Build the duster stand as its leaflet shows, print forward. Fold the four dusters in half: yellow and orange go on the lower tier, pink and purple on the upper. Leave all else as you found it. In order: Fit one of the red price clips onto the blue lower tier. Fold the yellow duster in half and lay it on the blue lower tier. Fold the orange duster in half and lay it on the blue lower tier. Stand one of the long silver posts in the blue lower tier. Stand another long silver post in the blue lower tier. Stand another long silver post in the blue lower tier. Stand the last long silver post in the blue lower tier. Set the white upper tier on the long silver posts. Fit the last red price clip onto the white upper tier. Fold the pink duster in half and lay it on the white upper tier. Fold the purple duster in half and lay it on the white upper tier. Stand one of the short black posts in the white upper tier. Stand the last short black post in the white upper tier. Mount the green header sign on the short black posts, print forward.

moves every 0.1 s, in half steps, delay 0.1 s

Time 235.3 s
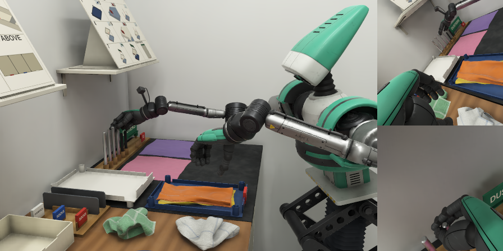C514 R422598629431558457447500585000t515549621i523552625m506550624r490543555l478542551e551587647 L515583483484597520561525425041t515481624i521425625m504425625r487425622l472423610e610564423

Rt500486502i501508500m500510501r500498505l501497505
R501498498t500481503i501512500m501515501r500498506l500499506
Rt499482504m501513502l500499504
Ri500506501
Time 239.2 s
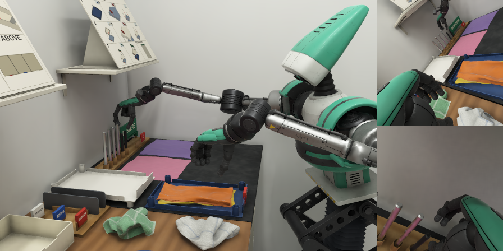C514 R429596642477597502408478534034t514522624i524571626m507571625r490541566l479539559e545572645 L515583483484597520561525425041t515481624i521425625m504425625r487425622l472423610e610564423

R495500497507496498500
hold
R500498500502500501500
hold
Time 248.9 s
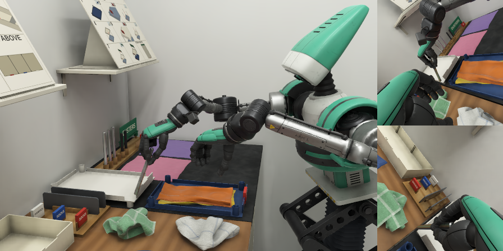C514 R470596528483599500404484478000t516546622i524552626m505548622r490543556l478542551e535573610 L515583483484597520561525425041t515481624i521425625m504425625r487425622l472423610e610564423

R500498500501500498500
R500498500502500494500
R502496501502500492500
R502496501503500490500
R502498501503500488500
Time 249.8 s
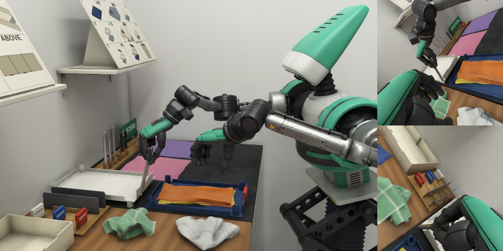C514 R471596528496600504403497478000t516546622i524552626m505548622r490543556l478542551e535570605 L515583483484597520561525425041t515481624i521425625m504425625r487425622l472423610e610564423

R502498501506500485500
R502498501504500485500
R500496500504500486500
R500496500504500486500
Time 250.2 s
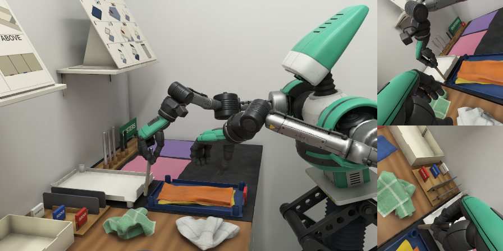C514 R471596529507599507403509478000t516546622i524552626m505548622r490543556l478542551e535568601 L515583483484597520561525425041t515481624i521425625m504425625r487425622l472423610e610564423

R502498501503500488500
R502498501502500492500
R500498500502500494500
R500498500
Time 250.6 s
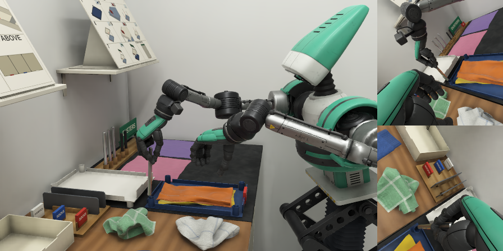C514 R472595529515598509404517478000t516546622i524552626m505548622r490543556l478542551e535566597 L515583483484597520561525425041t515481624i521425625m504425625r487425622l472423610e610564423

R502500501501500498500
hold
hold
R500498500
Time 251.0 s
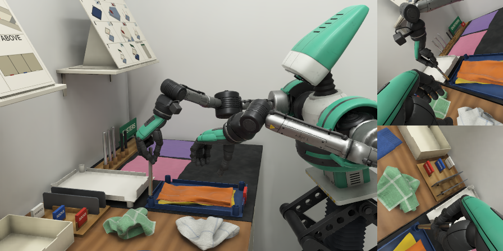C514 R472595529517598510404519478000t516546622i524552626m505548622r490543556l478542551e536566596 L515583483484597520561525425041t515481624i521425625m504425625r487425622l472423610e610564423

hold
R500500500
R500502500501500498500
R499504502
R500504500501500498500
R498506501501500496500
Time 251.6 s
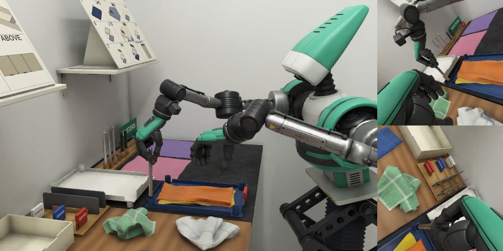C514 R472596529518598510405520478000t516546622i524552626m505548622r490543556l478542551e536566595 L515583483484597520561525425041t515481624i521425625m504425625r487425622l472423610e610564423

R498508499
R500510500
R502510501
R500510500
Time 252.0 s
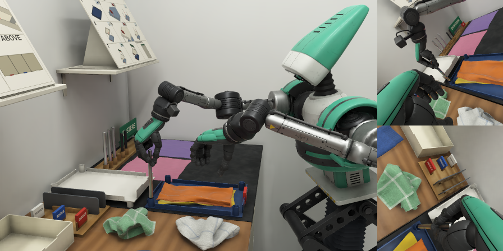C514 R472598529520597510405522478000t516546622i524552626m505548622r490543556l478542551e536566594 L515583483484597520561525425041t515481624i521425625m504425625r487425622l472423610e610564423

R500510500e499498504
R500512500
R500512500
R502512501
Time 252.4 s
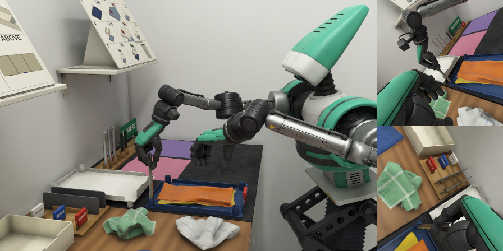C514 R471600529520597511405522478000t516546622i524552626m505548622r490543556l478542551e536566595 L515583483484597520561525425041t515481624i521425625m504425625r487425622l472423610e610564423

R502508501
R500506500
R500504500
hold
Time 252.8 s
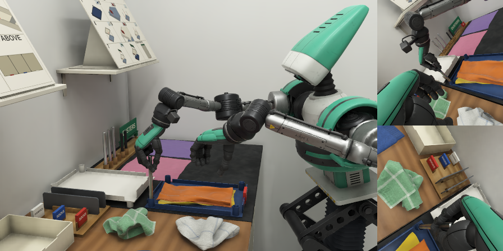C514 R472602529520597510405522478000t516546622i524552626m505548622r490543556l478542551e536568596 L515583483484597520561525425041t515481624i521425625m504425625r487425622l472423610e610564423

hold
R500502500
R500504500
R502506501
R502504501
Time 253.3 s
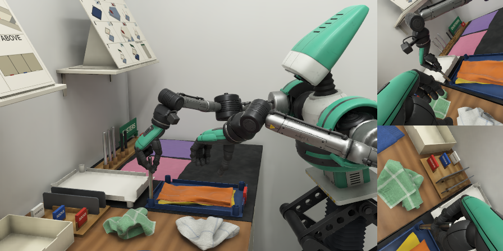C514 R471603529520597510405522478000t516546622i524552626m505548622r490543556l478542551e536568596 L515583483484597520561525425041t515481624i521425625m504425625r487425622l472423610e610564423

hold
hold
R500502500
R500504500
R500504500
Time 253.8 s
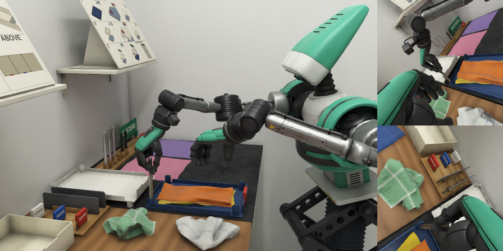C514 R472604529520597510405522478000t516546622i524552626m505548622r490543556l478542551e536569596 L515583483484597520561525425041t515481624i521425625m504425625r487425622l472423610e610564423

R500502500
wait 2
R500504500
R500506500
R500508500
R500510500
hold
R499510502
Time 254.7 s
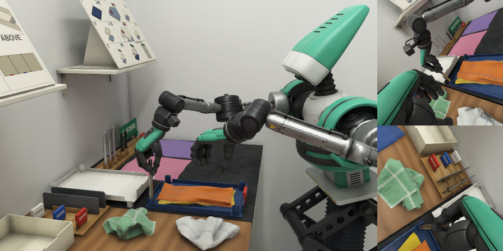C514 R472605529519598510405521478000t516545622i524551625m505548622r490543556l478542551e536569596 L515582483484597520561525425041t515481624i521425625m504425625r487425622l472423610e610564423

hold
hold
R500512500
R500514500
R499516502
R499518502
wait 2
R499520502
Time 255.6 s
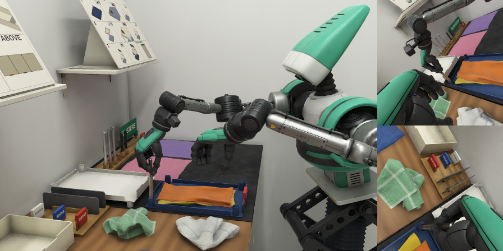C514 R472605529519598510405521478000t516545622i524550625m505547621r490543556l478542551e536570596 L515582483484597520561526425041t515481624i521425625m504425625r487425622l472423610e610564423

R499522502
R499524502
R499524502
R499524502
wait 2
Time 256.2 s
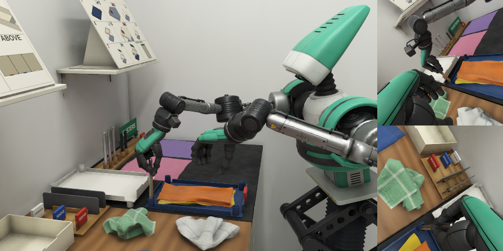C514 R471605528518598510405520478000t516545622i524550625m505546621r490543556l478542551e536570596 L515582483484597520561526425041t515481624i521425625m504425625r487425622l472423610e610564423

R499524502
R499526502
R499528502
R499528502
R499526502
hold
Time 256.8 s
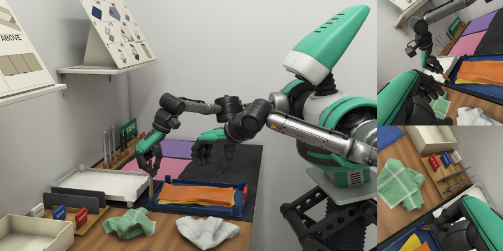C514 R471606528518598510405520478000t516545622i524550625m505546620r490543556l478542551e536570596 L515582483484597520561526425041t515481624i521425625m504425625r487425622l472423610e610564423

hold
R501526502
R501528502
R499530502
R499530502
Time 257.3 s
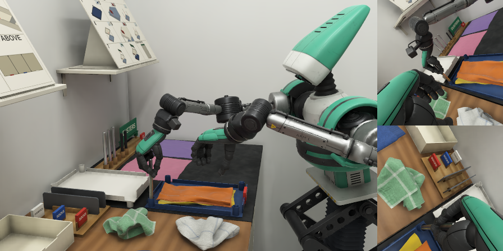C514 R472607529518598510405520478000t516545622i524550625m505545620r490543556l478542551e536571596 L516582483484597520561526425041t515481624i521425625m504425625r487425622l472423610e610564423

hold
R499526502
hold
hold
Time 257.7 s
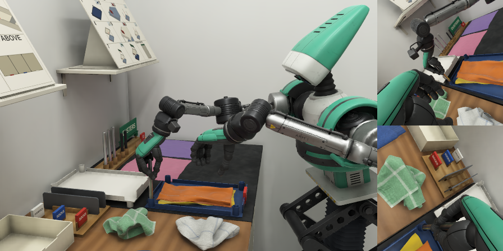C514 R471609529519598510405521478000t516545622i524550625m505546621r490543556l478542551e536572597 L515582483484597520561525425041t515481624i521425625m504425625r487425622l472423610e610564423

R502512501
R500508500
R500502500
R500496500
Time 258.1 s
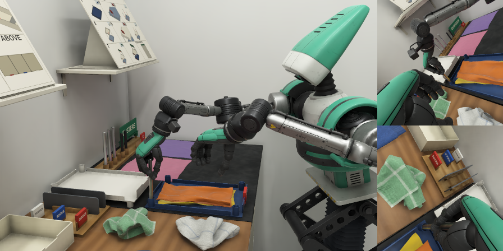C514 R472608529519598510405521478000t516545622i524551625m505546621r490543556l478542551e536571596 L515582483484597520561525425041t515481624i521425625m504425625r487425622l472423610e610564423

R500494500
R500492500
hold
R502496501
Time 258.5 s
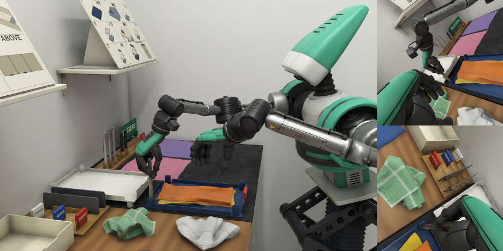C514 R471607529520597511405522478000t516546621i524551625m505547621r490543556l478542551e536571596 L515582483484597520561525425041t515481624i521425625m504425625r487425622l472423610e610564423

hold
hold
R500504500
R500508500
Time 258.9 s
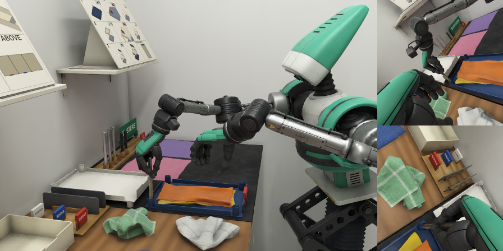C514 R472607529520597511405522478000t516546621i524551625m505547621r490543556l478542551e536571596 L515582483484597520561525425041t515481624i521425625m504425625r487425622l472423610e610564423

R500512500
R500514500
R500518500
R500524500
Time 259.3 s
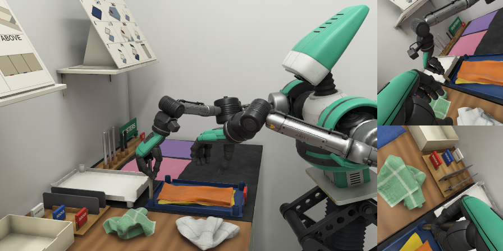C514 R472608529519598510405521478000t516546621i524551625m505547621r490543556l478542551e536571596 L515582483484597520561525425041t515481624i521425625m504425625r487425622l472423610e610564423

R500528500i497489496
R499534502
R499536502
R500528500
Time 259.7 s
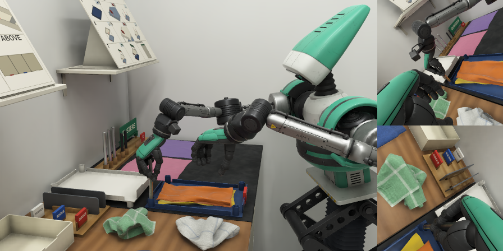C514 R472611529519598510405521478000t516545622i525550625m505546620r490543556l478542551e536573597 L515582483484597520561525425041t515481624i521425625m504425625r487425622l472423610e610564423

R500520500
hold
hold
hold
R502522501
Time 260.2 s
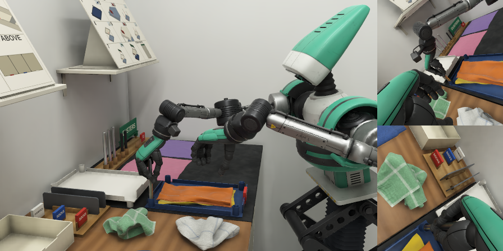C514 R471612529519598510405520478000t516545622i525550625m505545620r490543556l478542551e536573597 L515582483484597520561526425041t515481624i521425625m504425625r487425622l472423610e610564423

R502524501
R500524500
R500522500
hold
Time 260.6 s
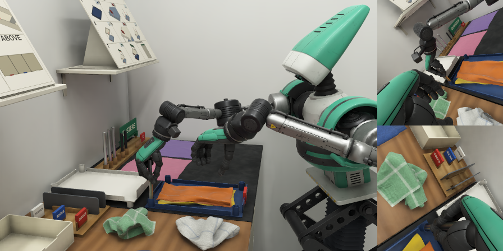C514 R471612529519598510405520478000t516545622i525550625m505545620r490543556l478542551e536574597 L515582483484597520561526425041t515481624i521425625m504425625r487425622l472423610e610564423

R501522502
hold
hold
R500522500
R500524500
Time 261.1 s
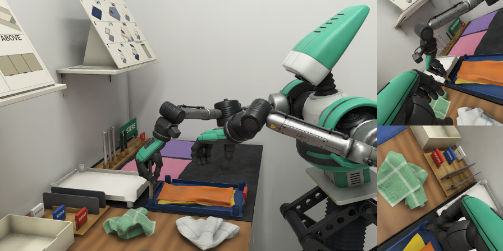C514 R472613529519598510405520478000t516545622i525550625m505545620r490543556l478542551e536574597 L515582483484597520561526425041t515481624i521425625m504425625r487425622l472423610e610564423

R500526500
R500524500
hold
hold
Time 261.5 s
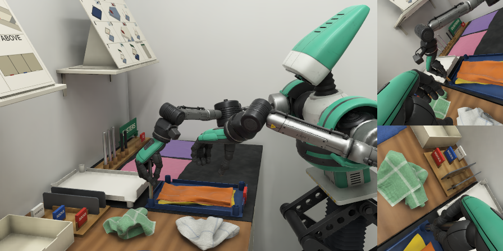C514 R471614529519598510405520478000t516545622i525550625m505545620r490543556l478542551e536574597 L515582483484597520561526425041t515481624i521425625m504425625r487425622l472423610e610564423

R502524501i496490495
R502526501
R500526500i496490496
R500522500
hold
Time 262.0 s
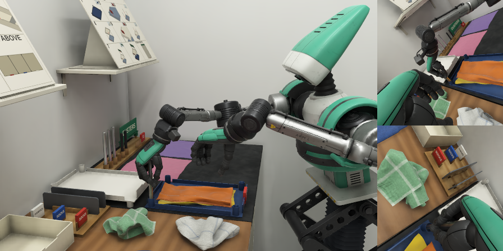C514 R471615529519598510405521478000t516545622i525549625m505546620r490543556l478542551e536575597 L515582483484597520561525425041t515481624i521425625m504425625r487425622l472423610e610564423

hold
hold
R500522500
R500526500
R502528501
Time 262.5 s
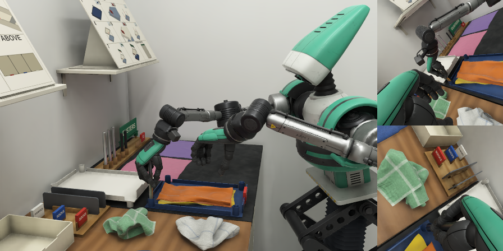C514 R471615529519598510405520478000t516545622i525550626m505545620r490543556l478542551e536575597 L515582483484597520561526425041t515481624i521425625m504425625r487425622l472423610e610564423

R502528501
R499528502
hold
hold
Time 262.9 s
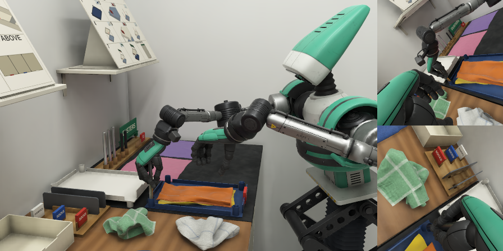C514 R471616529518598510404520478000t516545622i524550625m505545620r490543556l478542551e536575597 L515582483484597520561526425041t515481624i521425625m504425625r487425622l472423610e610564423

hold
R500528500
hold
R502530501
R502528501
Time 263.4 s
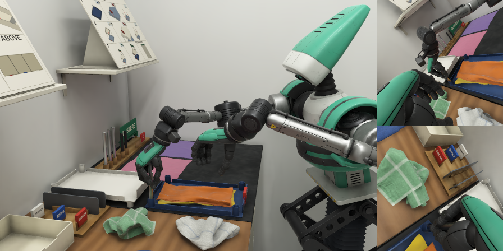C514 R471616529518598510404520478000t516545622i524550625m505545620r490543556l478542551e536576597 L516582483484597520561526425041t515481624i521425625m504425625r487425622l472423610e610564423

hold
hold
R500530500
hold
R499532502
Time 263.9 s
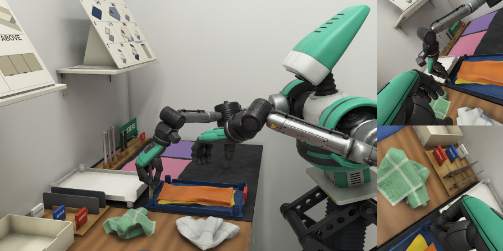C514 R471617529518598510404520478000t516545622i524549625m505545620r490543556l478542551e536576597 L516582483484597520561526425041t515481624i521425625m504425625r487425622l472423610e610564423

R499532502
R499532502
hold
hold
hold
